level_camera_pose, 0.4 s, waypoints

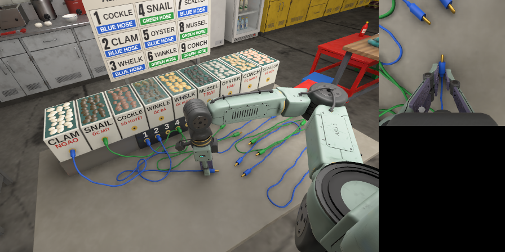R 25 588 430, 10 99 0, -6 1 -100, 13. Base. Camera 608, -4 67 75, 100 6 0
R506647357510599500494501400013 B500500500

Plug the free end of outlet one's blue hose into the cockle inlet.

R505629357510599498482500402000
